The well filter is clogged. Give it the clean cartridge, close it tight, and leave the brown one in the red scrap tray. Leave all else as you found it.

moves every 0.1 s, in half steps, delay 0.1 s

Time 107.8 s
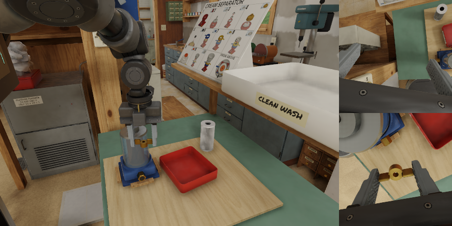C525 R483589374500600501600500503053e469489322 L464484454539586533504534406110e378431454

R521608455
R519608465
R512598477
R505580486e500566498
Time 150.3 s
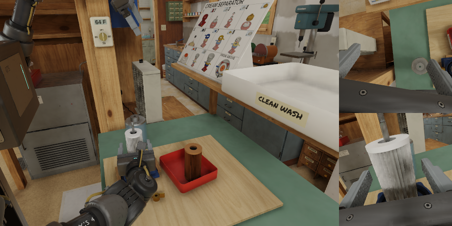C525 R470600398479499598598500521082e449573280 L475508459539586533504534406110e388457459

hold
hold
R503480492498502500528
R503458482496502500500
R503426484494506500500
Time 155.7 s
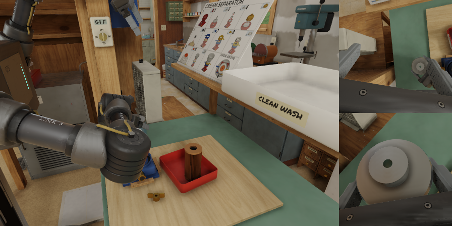C525 R464608448531562572592500461094e477570343 L475509459539586533504534406110e388456459

R502412478500490500500
R503396464500486500500
R503390454500486500500
R506390450500486500500
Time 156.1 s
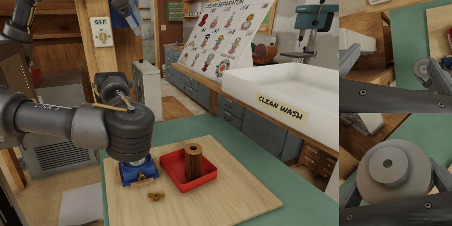C525 R465591444525562574595500468094e481555341 L475509459539586532504534406110e388456459

R506390450500486500500e501406436
R506390448500486500500e491412427 Le500500500
R506392446500486500500e486424425
R507396440500484500500e478438416
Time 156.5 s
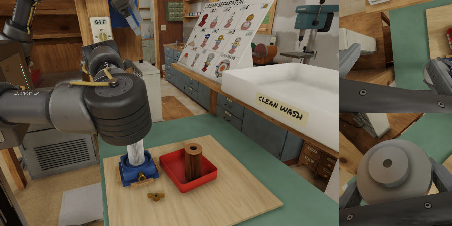C525 R466570434518563576597500477094e482536329 L475509459539586532504534406110e388456459

R509400430502484500500e469450407
R510414417502484500500e460466395
R513432405502484500500e450482386
R514460401500484500500
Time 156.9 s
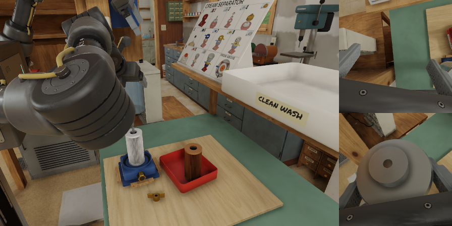C525 R468552419509562578599500488094e477526311 L475509459539586533504534406110e388457459

R513482403500486500500
R510506427500488500500
R506516452502490500500 L500500502
R504514478
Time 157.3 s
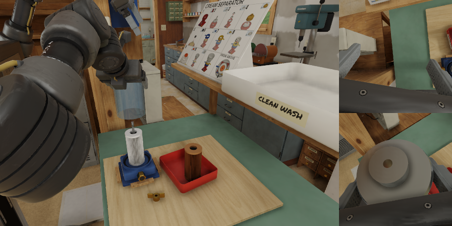C525 R471550402502562578600500497094e467528292 L474508458539586533504534406110e388457459

hold
R500500500
hold
hold
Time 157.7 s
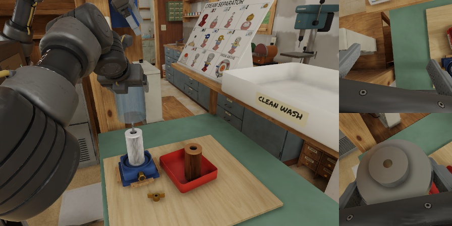C525 R471551400501562578600500498094e465530288 L475509459539586533504534406110e388457459

R496520500
R494546500
R496578500
R498598500
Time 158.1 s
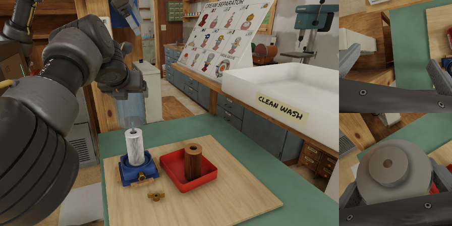C525 R471557400501562578600500498094e465532288 L475508459539586533504534406110e388457459

R500610500
R500608500
R498588498
R498566498e492524495
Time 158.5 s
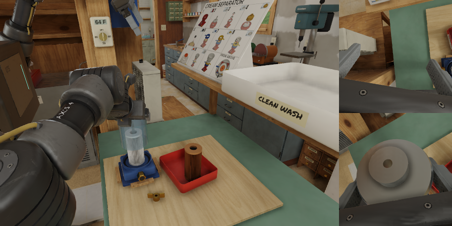C525 R471579401501562579600500499094e463543286 L475509459539586533504534406110e388457459

R498548500
R498540500
R498536500
R500534498
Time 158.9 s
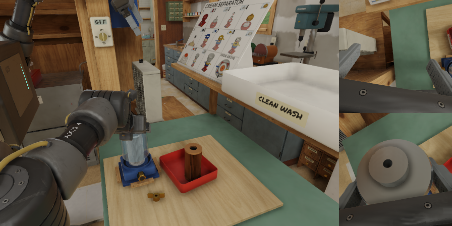C525 R471589401501562579600500498094e462548285 L475508459539586533504534406110e388457459

R500534498
R500530500
R498518500
R498506500
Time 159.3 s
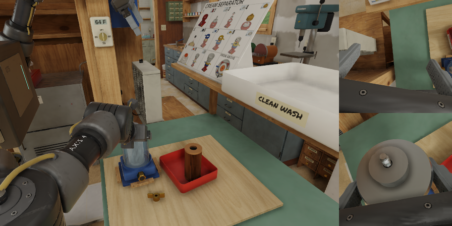C525 R471595400501562579600500498094e461552284 L475508459539586533504534406110e388457459

hold
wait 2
R500502500498500500516
hold
hold
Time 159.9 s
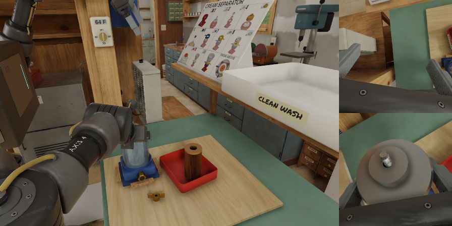C525 R471596400502562578600499499095e461552284 L474508459539586533504534406110e388457459

hold
hold
hold
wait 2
R500488480
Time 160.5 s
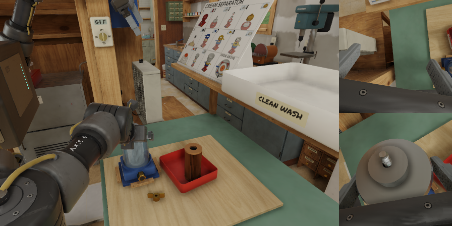C525 R471596400501562578600500498110e461552285 L475508459539586533504534406110e388457459

R501480458496500502500
R507480428486500501500
R516492415474498500500
R524506418464498501500
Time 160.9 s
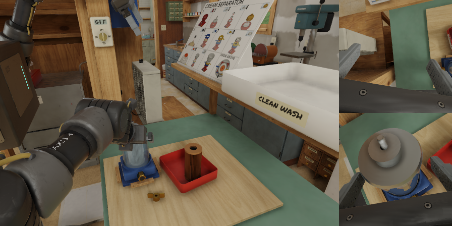C525 R472593391501567574600500498110e458548280 L475508459539586533504534406110e388457459

R529522430460498503500
R532534444456498503500
R532540452456498501500
R531542456456496501500e544482551
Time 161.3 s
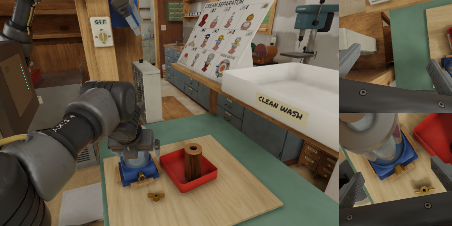C525 R478597377500584554600500500110e459543281 L475508459539586533504534406110e388457459

R531544460456498501500e548470558
R531546462456498499500e547466562
R533548466456498499500e547466568
R530544470458498499500e543468571
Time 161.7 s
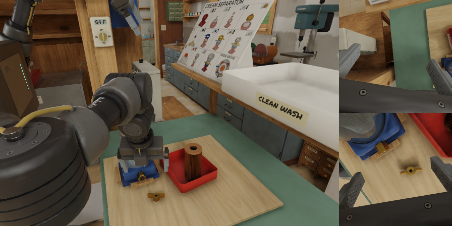C525 R484606369500596527600500501110e467539291 L474508459539586533504534406110e388457459

R528542472460498499500e541472569
R522532478470498500500e528478556
R517520485478498498500e521484544 Le500500498
R509510491488500499500e510490525
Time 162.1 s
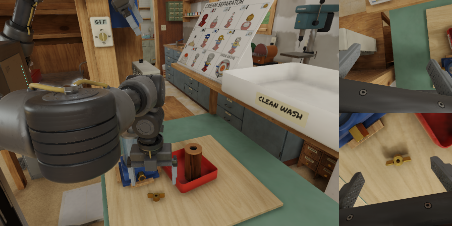C525 R490614364500600504600500503110e475533304 L475509459539586533504534406110e388457459

Re505494510 Le502492504
hold
hold
hold
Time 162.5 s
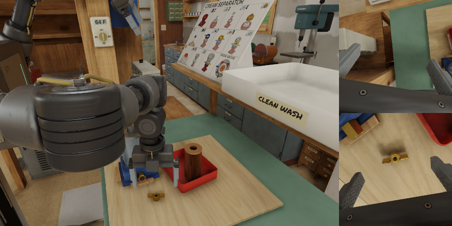C525 R490615364500600500600500503110e476532307 L475508459539586533504534406110e388457459

hold
R500520502500500500460e502504504
R500538502500500500460e503504508
R498552500500500500460e505502508
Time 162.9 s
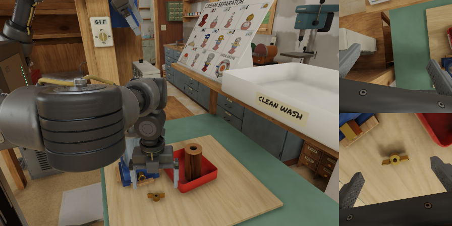C525 R490617364500600500600500503103e476532308 L474509459539586533504534406110e388457459

R500554500500500500472e505504510 Le500496502
R500548500e506512506
R500536500e502520506
R500516500e502508498
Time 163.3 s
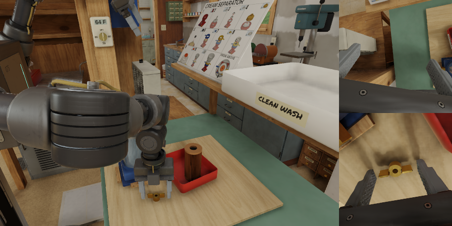C525 R490627364500600500600500503068e477534310 L475509459539586532504534406110e388456459

hold
hold
hold
hold
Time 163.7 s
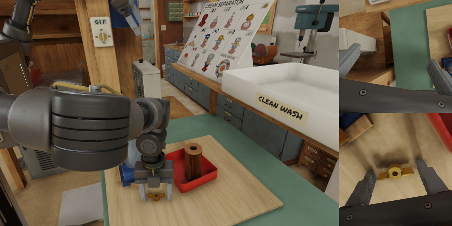C525 R490629364500600500600500503068e477535310 L474508459539586533504534406110e388456459

R500498500500500500478
hold
hold
hold
hold
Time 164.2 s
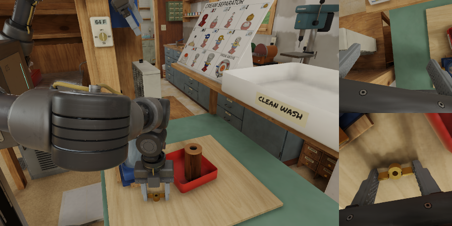C525 R490628364500600500600500503054e477535310 L475508459539586533504534406110e388456459

hold
hold
R500500500500500500504
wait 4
R500482502
R500460502
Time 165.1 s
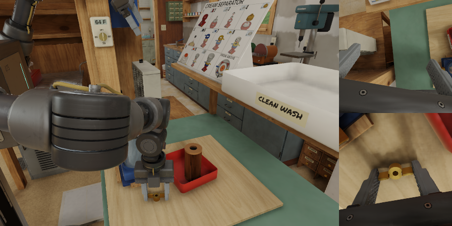C525 R490628364500600500600500503053e477535310 L475508459539586533504534406110e388456459

R498430504e496440502
R495408508e492408503
R491394515e489402511
R484388525e487402517
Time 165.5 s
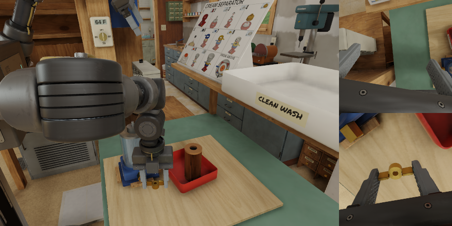C525 R490614365500600500600500503053e476524310 L475509459539586533504534406110e388457459

R481388533e484406523
R479388539e480400531
R475392544e477410532
R472394550e477418536
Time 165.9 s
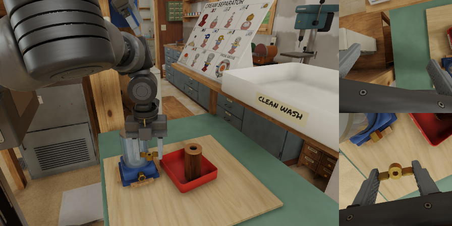C525 R486592371500600500600500503053e473505314 L475508459539586533504534406110e388457459

R463406561e474418550
R458422573e477424560
R454450583e487448571
R454476583e499474572
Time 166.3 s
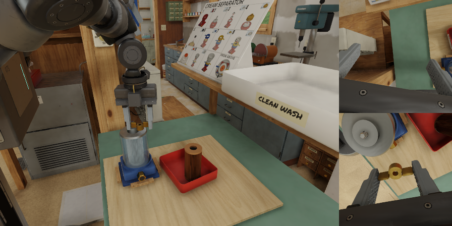C525 R478574384500600500600500503053e468489324 L474508459539586533504534406110e388457459

R461500569e505490563
R472508548
R486508525
hold
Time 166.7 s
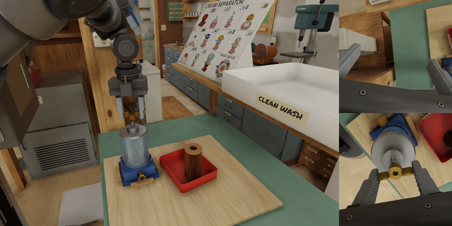C525 R471573396500600499600500503053e468485336 L475509459539586532504534406110e388456459

hold
hold
hold
R500502500
R498508500
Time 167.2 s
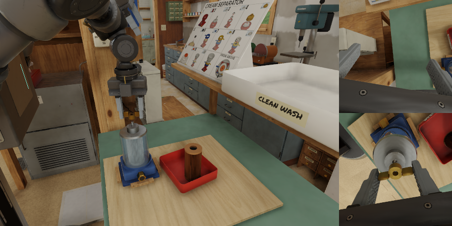C525 R471574396500600500600500503053e468485337 L475508459539586533504534406110e388456459

R498510498
R500512498
R500512500
R500512500
